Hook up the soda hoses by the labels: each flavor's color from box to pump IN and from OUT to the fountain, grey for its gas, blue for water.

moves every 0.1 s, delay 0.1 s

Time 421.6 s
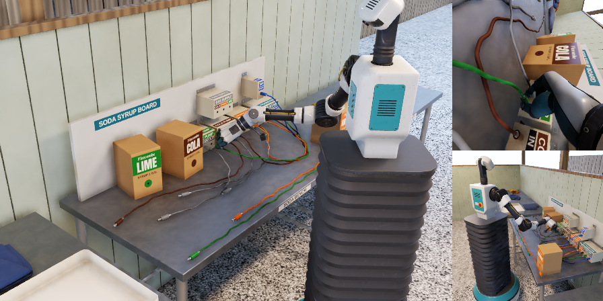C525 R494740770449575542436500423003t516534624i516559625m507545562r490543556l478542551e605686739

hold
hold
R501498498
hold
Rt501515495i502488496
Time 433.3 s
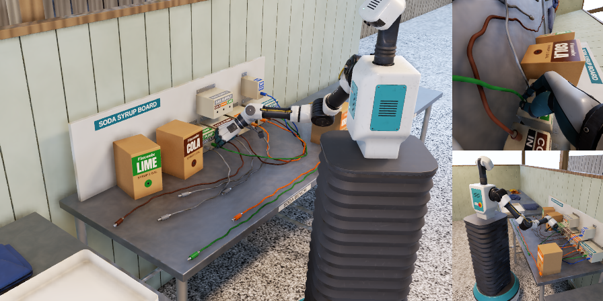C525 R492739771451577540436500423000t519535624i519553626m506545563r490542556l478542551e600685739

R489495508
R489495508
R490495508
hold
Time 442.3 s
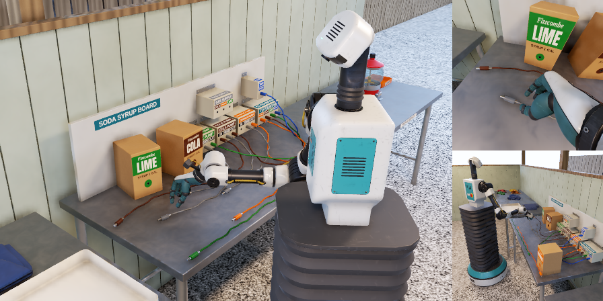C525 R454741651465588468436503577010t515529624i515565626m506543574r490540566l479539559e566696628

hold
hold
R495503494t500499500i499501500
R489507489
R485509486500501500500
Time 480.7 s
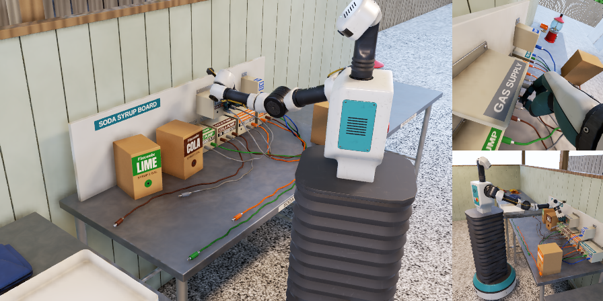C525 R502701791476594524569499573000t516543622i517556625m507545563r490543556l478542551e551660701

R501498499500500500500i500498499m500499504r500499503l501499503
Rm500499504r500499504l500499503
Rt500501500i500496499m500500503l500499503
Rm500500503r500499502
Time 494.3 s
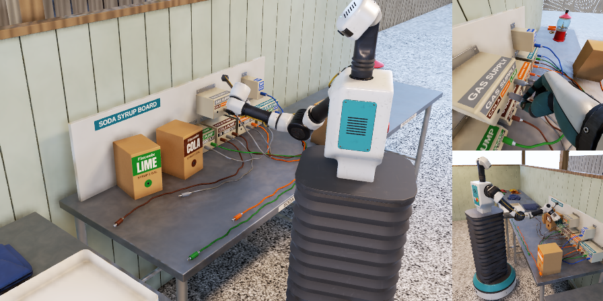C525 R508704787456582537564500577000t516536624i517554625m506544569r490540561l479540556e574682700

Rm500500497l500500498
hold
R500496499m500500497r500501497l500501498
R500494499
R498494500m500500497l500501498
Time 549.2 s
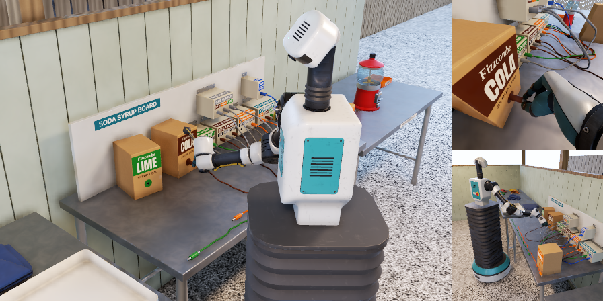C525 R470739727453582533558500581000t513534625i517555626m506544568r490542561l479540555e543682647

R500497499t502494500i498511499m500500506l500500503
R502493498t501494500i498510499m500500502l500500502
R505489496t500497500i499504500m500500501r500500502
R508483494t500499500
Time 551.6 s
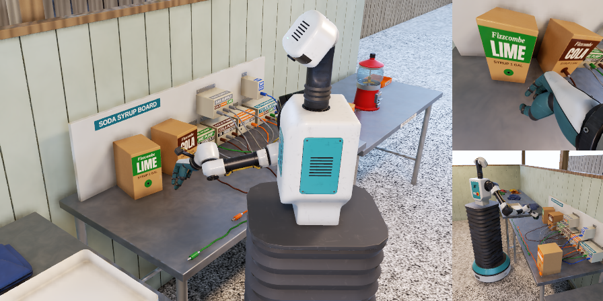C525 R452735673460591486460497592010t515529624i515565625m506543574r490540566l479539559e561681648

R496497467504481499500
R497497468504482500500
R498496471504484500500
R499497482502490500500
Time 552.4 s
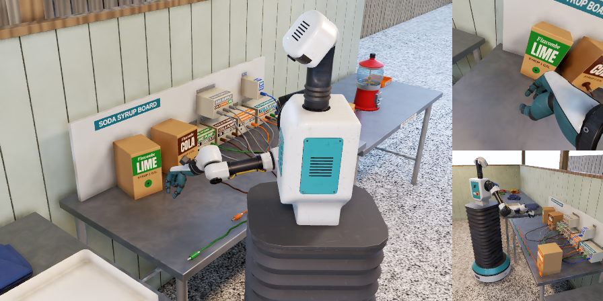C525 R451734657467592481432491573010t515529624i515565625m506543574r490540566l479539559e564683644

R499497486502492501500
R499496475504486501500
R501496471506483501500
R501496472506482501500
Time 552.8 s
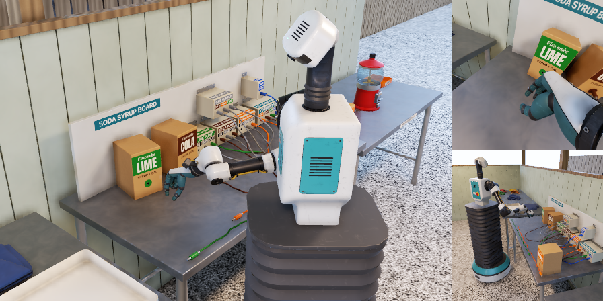C525 R451733648469593480421487560010t515529624i515565625m506543574r490540566l479539559e566685642

R501497474506482501500
R501497475506483502500
R502497475506483502500
R502497477507483502500
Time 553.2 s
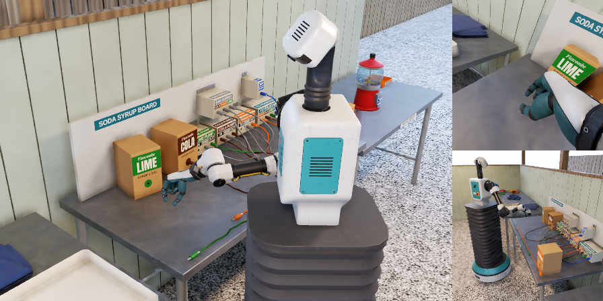C525 R452732638472594481409480536010t515529624i515565625m506543574r490540566l479539559e568686640

R502498477507483502500
R502499479507483502500
R502499480508483503500
R502500482508484503500
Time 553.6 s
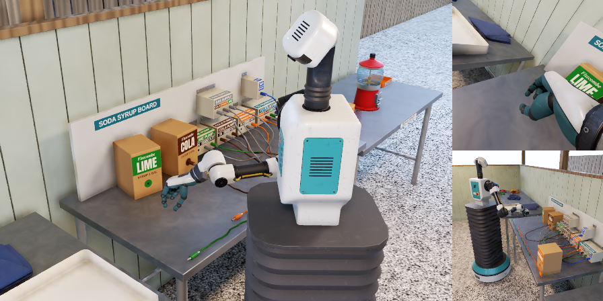C525 R453732629473595485404474510010t515529624i515565625m506543574r490540566l479539559e569688638

R502501483508483503500
R502501484508483502500
R502502485507483502500
R502502485507483502500
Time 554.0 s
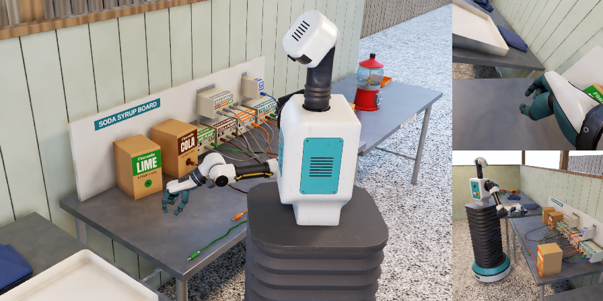C525 R454733623472596489406471483010t515529624i515565625m506543574r490540566l479539559e569689637

R503501486507483503500
R503501487507483503500
R504502487507483502500
R504501487507483502500
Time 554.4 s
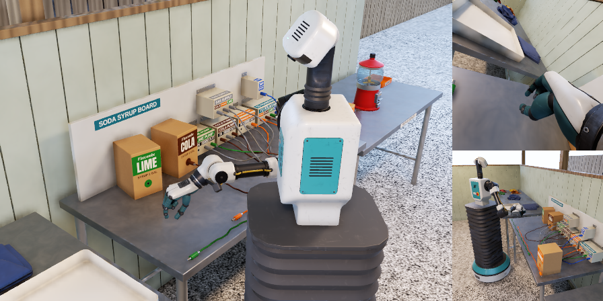C525 R455734617471595492415471457010t515529624i515565625m506543574r490540566l479539559e568688638

R504500488507483503500
R504500488507483503500
R504499488506482503500
R505499488506482504500
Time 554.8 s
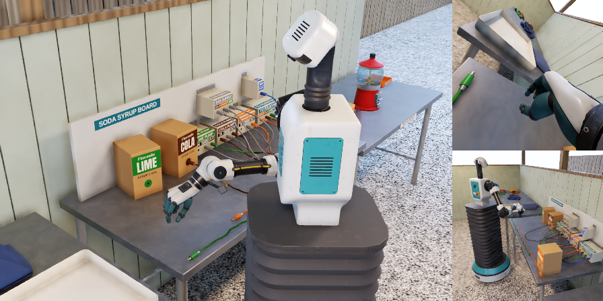C525 R457734613468595494430473434010t515529624i515565625m506543574r490540566l479539559e567687639

R505498488505483504500
R505499489505483504500
R505498489505482504500
R507498489505482504500
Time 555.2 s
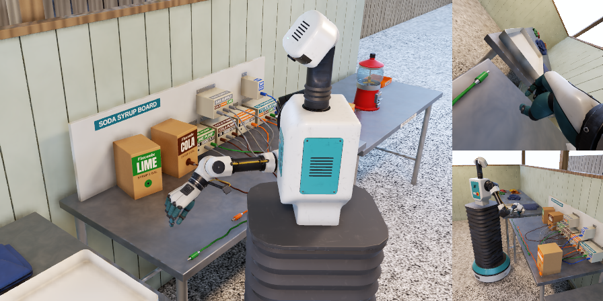C525 R459734609464593493448474419010t515529624i515565625m506543574r490540566l479539559e565686641

R507498489505483504500
R507498490504483504500
R506498491504483505500
R506499491504483505500
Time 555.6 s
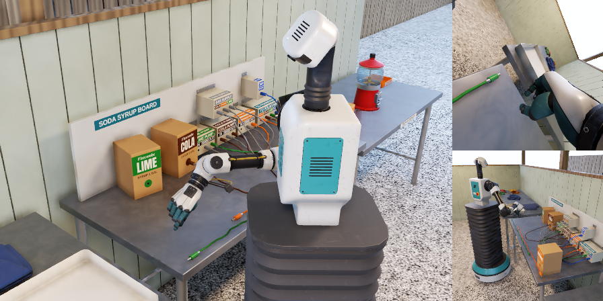C525 R462734604460591490476478406010t515529624i515565625m506543574r490540566l479539559e563685643

R507499491504483505500
R508499491503482506500
R508499492503482506500
R507500492503483506500
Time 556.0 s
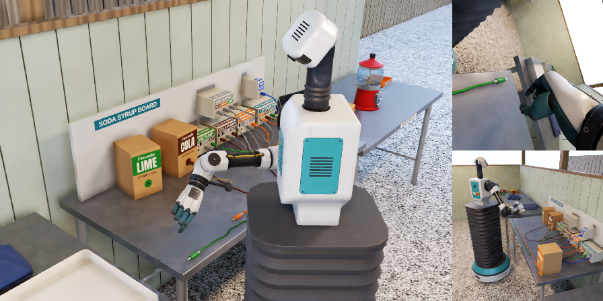C525 R466734601455588483503482402010t515529624i515565625m506543574r490540566l479539559e561685644

R507500492502483506500
R507501492502482506500
R507501493502482506500
R507502493502483506500
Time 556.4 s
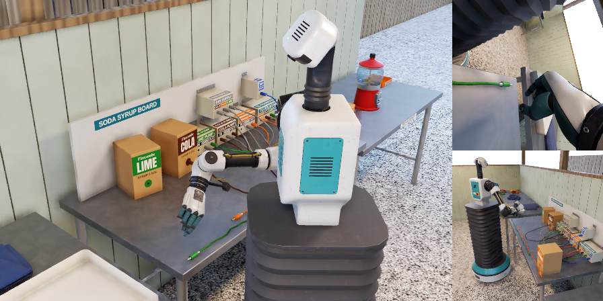C525 R469734597453584474529487405010t515529624i515565625m506543574r490540566l479539559e559687642

R508503493501483506500
R508504493501483506500
R507505494500483506500
R507506493500483506500
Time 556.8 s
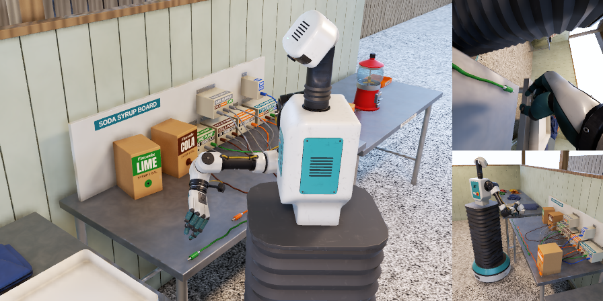C525 R472736594453580463553492416010t515529624i515565625m506543574r490540566l479539559e557689639

R508507493500483506500
R508508492499482505500
R508508492499483504500
R506507493499486504500
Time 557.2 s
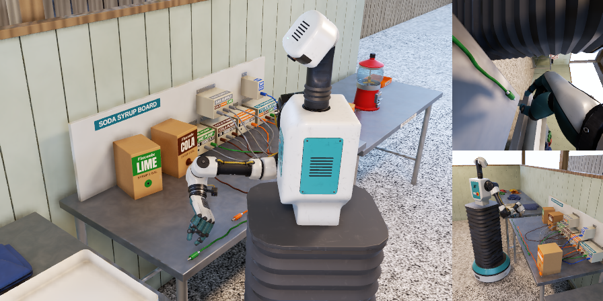C525 R476740591457575450573496432010t515529624i515565625m506543574r490540566l479539559e554694632

R504504495499492502500
hold
R500499499500499500500
hold
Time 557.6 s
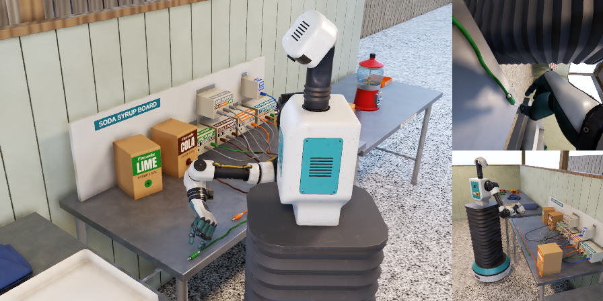C525 R477741590460574446578497438010t515529624i515565625m506543574r490540566l479539559e553695630

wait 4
R500499500
hold
hold
hold
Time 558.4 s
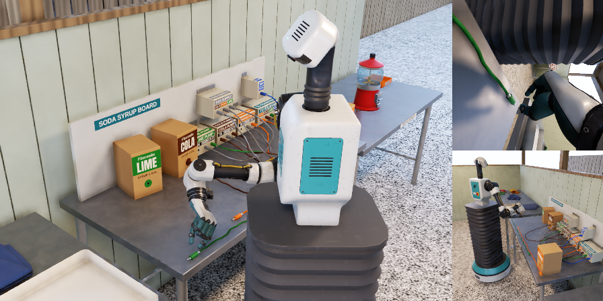C525 R477741590460574446579497438010t515529624i515565625m506543574r490540566l479539559e553695630

R499508498t500502500i500497500r500500499
R499516498500501500500t500507498i501493498m500500498r500500498l500500499
R500517498t500502499i500497499m500501500r500500499l500499500
R500514499t500499500i500501500m500500501
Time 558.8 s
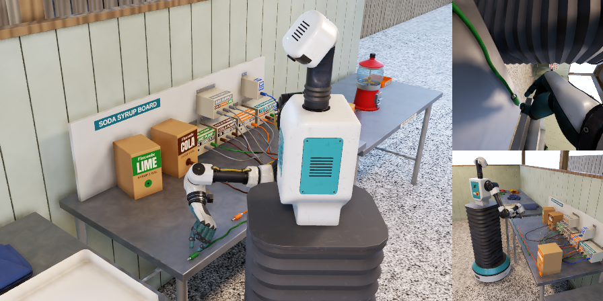C525 R477746590459574446578497437003t515533623i516560624m506543573r490540565l479539559e553697627

R500510499m500500501r500500501l500500501
R500507499t500498501
R500505499
R500504499
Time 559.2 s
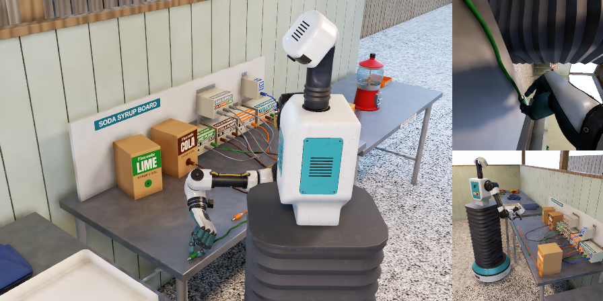C525 R477750590459574446578497437008t515530624i515563625m506543574r490540566l479539560e552698625

R500504499
R500503499
hold
hold
Rt501504501i500497501
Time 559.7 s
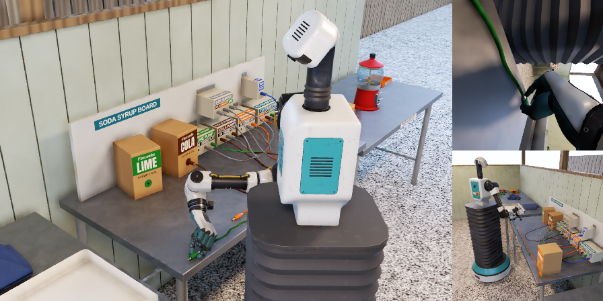C525 R477751590459574446578498437008t514530624i515563625m506543574r490540566l479539560e552698624

hold
Rt501505500i500496500
R499501499t502507500i501493500
Rt502504499i501496499
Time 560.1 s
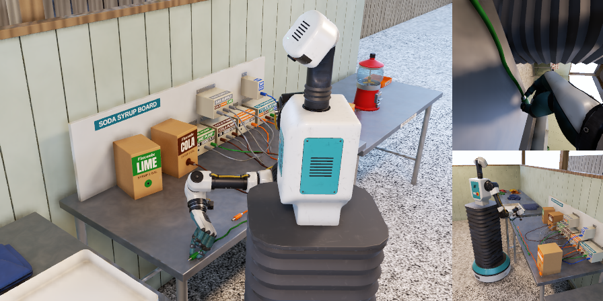C525 R477751590459574446578497438004t514533625i515562626m506543574r490540566l479539560e552698624

Rt502513496i502486495m500500499r500500498l500500498
Rt504524490i505476489m500500497r500500497l501500497
Rt504530486i506469485
Rm500500497r500500497l501501497
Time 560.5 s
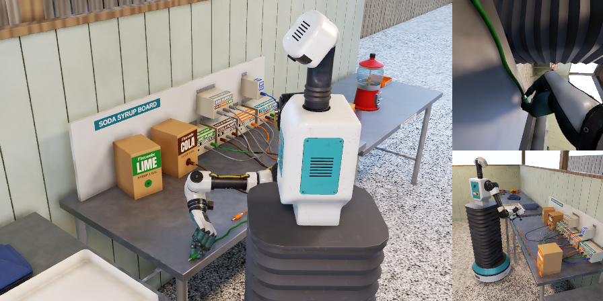C525 R477751590460574446578497438001t514536624i515561626m507544572r490540564l479539557e552699624

Rt504528487m500500497r500500497
Rm500500497l500500498
Rm500500497r500500497l500500498
hold
R499498500m500500497r500501497l500501498
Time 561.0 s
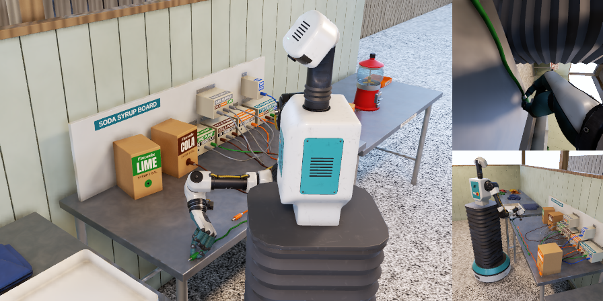C525 R477751590460574446578497438001t513537624i515561626m507544568r490540560l479540554e552699624

R498481504501501500500
R496463508501503500500t505525490i505472488m500500497r500501498l500501498
R494457516501506501500t503516494i503480492m500500497r500501498l500501498
R491463524501510501500t504518493i504478491
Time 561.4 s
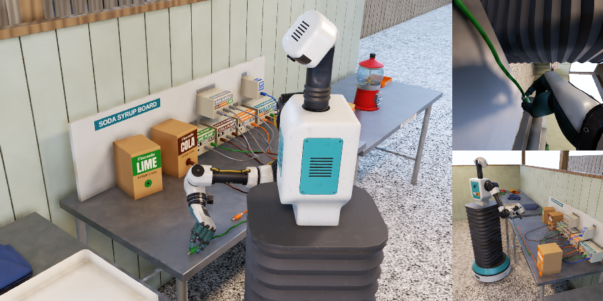C525 R475742592458574448576498435001t513536624i516560626m507544565r490541557l478541552e553693635

R487473528501514501500t504521492i505475490m500501498r499501499
R484483527501516501500t504525490i503473488r499502499
R483489526500517501500t506527489i503471486
R483493525500518501500t505526489i505473487
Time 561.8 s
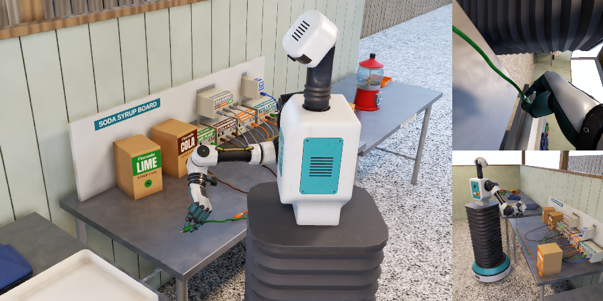C525 R469732605447575459561500421002t513536624i516560626m507545563r490543556l478542551e555679651

R483495525500519500500t505522492i503477490
R483496525500519500500t504515495i502484494
R483496525500518500500t504513496i501485495
R483496525500518501500t504514496
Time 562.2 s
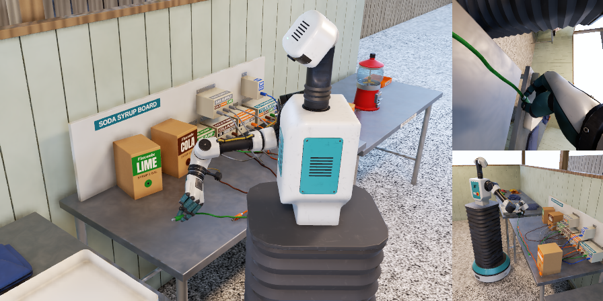C525 R462730617438575475537500407002t513535624i517560626m507545562r490543556l478542551e556669658

R482496525500518501500
R483496524500519500500
R482496524500519500500
R482497525501518500500
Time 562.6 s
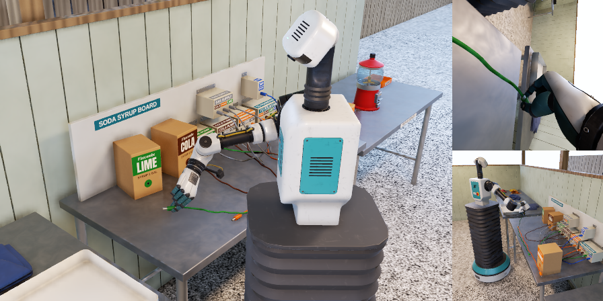C525 R454729629434574492511499401003t514534625i516560626m507545562r490543556l478542551e556664661

R483498525501518500500
R483499525500519500500
R485501525500519501500t503518494i503482493
R486502525501519501500t503521492i503480491
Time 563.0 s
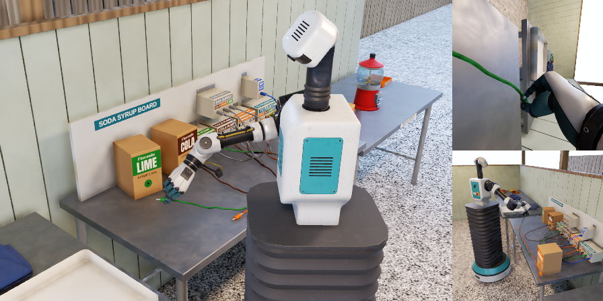C525 R448729639434575508487499401003t514534625i516560626m507545562r490543556l478542551e556664661

R487504524501518500500t504524491i504477490
R487505524500519500500t505527489i505475489
R488506524500519500500t505529487i505473487
R489508524501518500500t505531486i506471486
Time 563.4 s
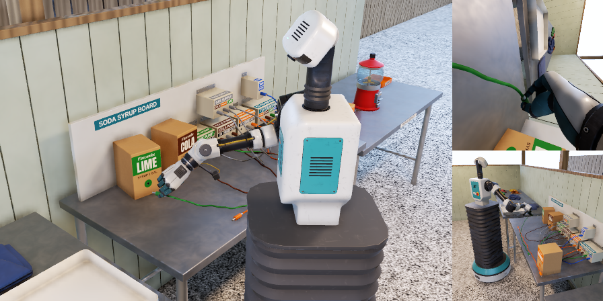C525 R442731653440575528457499410002t514535625i516559625m507545562r490543556l478542551e556673655

R489508524501519500500
R489508524501519500500t505530487
R488508524501518500500
R488508523501516501500
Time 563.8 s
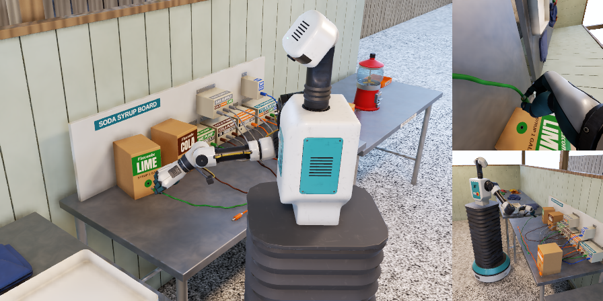C525 R437735664450575543435500424002t514535624i516559625m507545562r490543556l478542551e552682647

R490507521500513501500
R491506518500509500500
R493504514501506500500t505527488i505474488
R495502509501505500500t504519493i503482493
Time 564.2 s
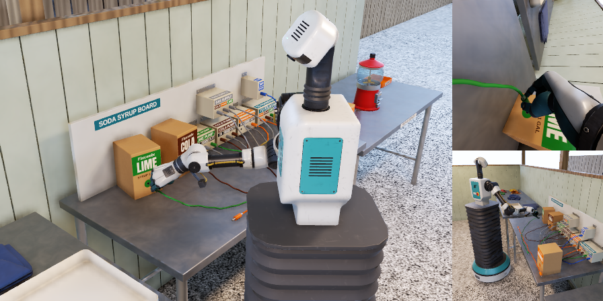C525 R434739673457575550424499436002t514535624i516559625m507545562r490543556l478542551e547686644

R497500504t503514495i502486495
hold
R501499499t503515495
hold
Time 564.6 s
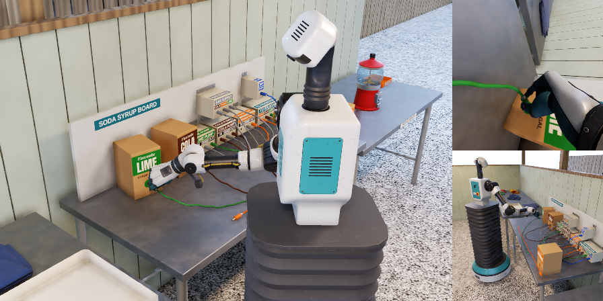C525 R432740676459574553421500439003t514534624i516559625m507545562r490543556l478542551e545687642

hold
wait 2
R501497499
hold
R500498499
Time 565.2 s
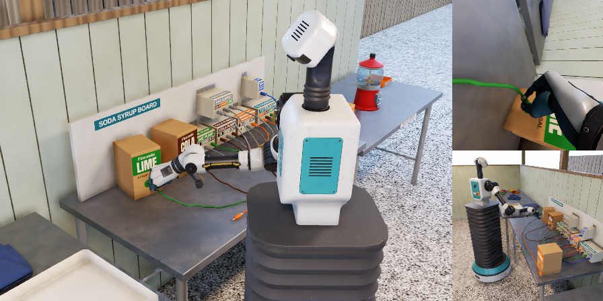C525 R433739676459574553421500439003t514534624i516559625m507545562r490543556l478542551e545687642

hold
hold
hold
R498498502498501498500
R495498504496501496500
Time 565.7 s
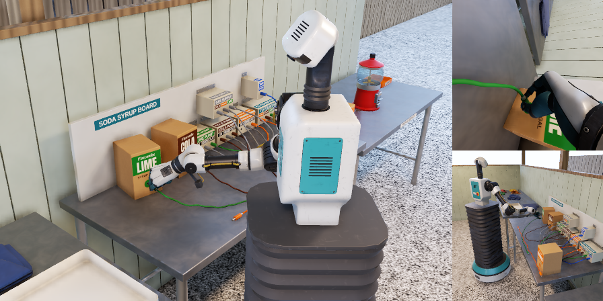C525 R432740676460575552421500439003t514534624i516559625m507545562r490543556l478542551e544687642

R495498504496500497500
R497498502
R499498502500500500500
R499498501
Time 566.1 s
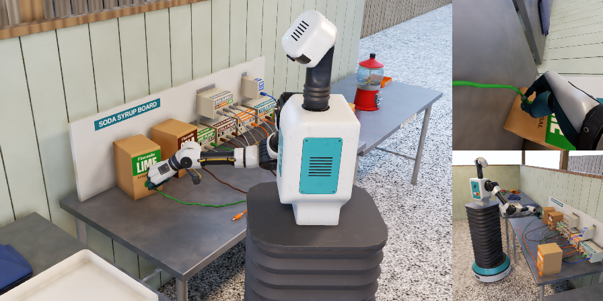C525 R431740678462578549421500439003t514534624i516559625m507545562r490543556l478542551e541685643

R499498501
R499498500
hold
hold
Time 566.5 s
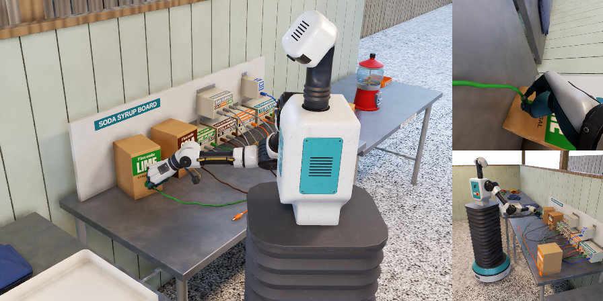C525 R430740678462578550421500439003t514534624i516559625m507545562r490543556l478542551e540685643

R500498499
hold
R499498501500498500500
R498498502500496500500
R497497503500496500500
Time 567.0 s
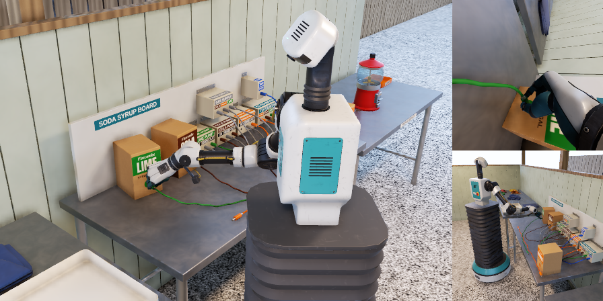C525 R430740679461578548422500437003t515534624i516559625m507545562r490543556l478542551e539685644

R496497503500497500500t502519494i503483494
R496497504501498500500t501521492i503481492
R496497505501498500500t500524491i504478491
Rt500527489i505475489
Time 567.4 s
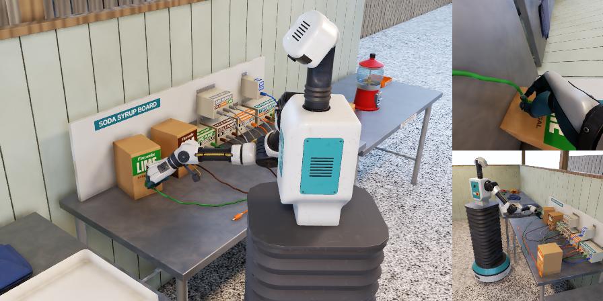C525 R429739679459578547425500434003t517534624i516559625m507545562r490543556l478542551e538684645

Rt500529487i505473487
Rt501530486i506471486
Rt501530487
hold
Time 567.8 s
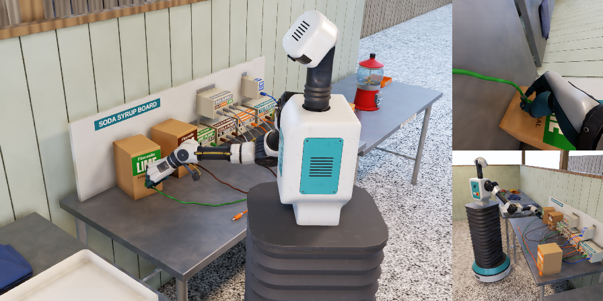C525 R429739680459578547425500434002t517535624i516559625m507545562r490543556l478542551e537683645

R500500501
R501501500
hold
hold
